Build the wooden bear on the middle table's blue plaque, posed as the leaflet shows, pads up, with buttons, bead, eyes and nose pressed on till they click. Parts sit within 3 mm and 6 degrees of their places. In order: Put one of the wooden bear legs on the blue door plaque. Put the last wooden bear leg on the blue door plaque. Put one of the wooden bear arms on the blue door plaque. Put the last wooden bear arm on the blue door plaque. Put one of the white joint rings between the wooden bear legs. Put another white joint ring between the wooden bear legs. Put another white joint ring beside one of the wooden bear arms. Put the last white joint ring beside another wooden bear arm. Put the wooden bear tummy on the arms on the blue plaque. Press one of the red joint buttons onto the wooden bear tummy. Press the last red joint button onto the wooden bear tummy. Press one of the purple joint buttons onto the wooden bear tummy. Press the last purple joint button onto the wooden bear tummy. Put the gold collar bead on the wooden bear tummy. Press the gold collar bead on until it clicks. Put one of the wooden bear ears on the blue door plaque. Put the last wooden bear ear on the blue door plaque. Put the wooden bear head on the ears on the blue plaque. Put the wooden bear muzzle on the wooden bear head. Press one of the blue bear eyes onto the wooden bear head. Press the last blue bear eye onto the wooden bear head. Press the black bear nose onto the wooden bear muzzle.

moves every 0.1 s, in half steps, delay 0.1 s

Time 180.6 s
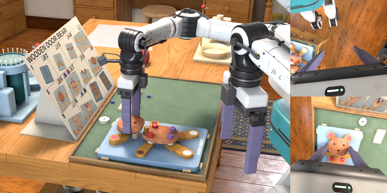C527 R492681558500600500526500597086e535621619 L552645466500600500521500402128e591598405

hold
hold
hold
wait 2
R500508500
R500518500
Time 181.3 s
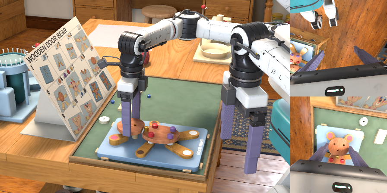C527 R492682558499600500526500597086e535622619 L552645466500600500521500402128e591598405

R500518500
R500512500
R500506500
hold
hold
R500502500500500500510
R500502500500500500506
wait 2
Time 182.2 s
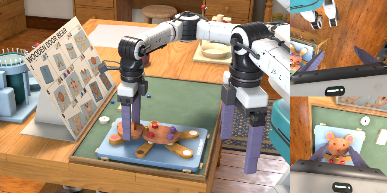C527 R492686558500600500526500597086e535623619 L552645466500600500521500402128e591598405

hold
hold
R500492500
R500478500
R497462501
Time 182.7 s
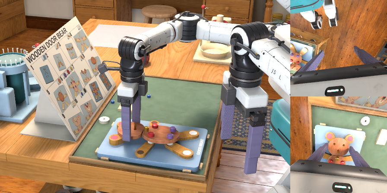C527 R492685558500600500525500597092e535622619 L552645466500600500521500402128e591598405

R495450506
R486456520
R471474540
R454492558500500500460
R442500575500500500460
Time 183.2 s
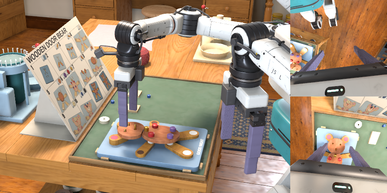C527 R488675563500600500525500597092e536619620 L552645466500600500521500402128e591598405

R438504584500498500460
R438508584
R445524574501500503464
R457550555
R474558534
